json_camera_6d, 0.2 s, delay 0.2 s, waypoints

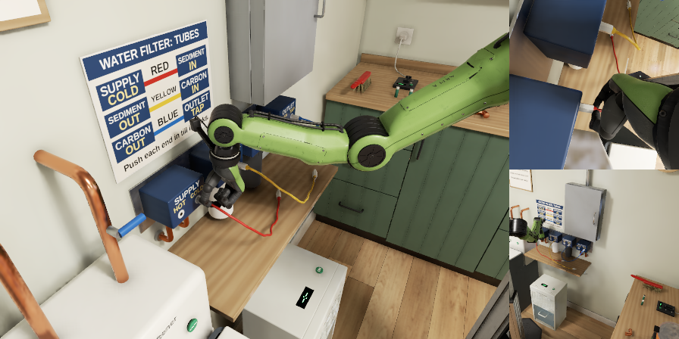R -107 91 795, -51 84 15, 57 21 80, 0, tips 15 37 105, 19 54 107, 6 45 63, -10 43 56. Base. Camera 701, -1 -82 -57
{"arm": {"position": [-0.107, 0.091, 0.795], "rotation": [-0.643, -0.493, 0.586, 0.568, 0.207, 0.797], "gripper": 0.000, "thumb": [0.015, 0.037, 0.105], "index": [0.019, 0.054, 0.107], "middle": [0.006, 0.045, 0.063], "ring": [-0.010, 0.043, 0.056]}, "base": [0.000, 0.000, 0.000]}

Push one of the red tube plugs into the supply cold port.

{"arm": {"position": [-0.104, 0.093, 0.793], "rotation": [-0.641, -0.501, 0.582, 0.560, 0.213, 0.801], "gripper": 0.000, "thumb": [0.020, 0.058, 0.092], "index": [0.023, 0.034, 0.093], "middle": [0.006, 0.044, 0.064], "ring": [-0.010, 0.043, 0.056]}, "base": [0.000, 0.000, -0.001]}
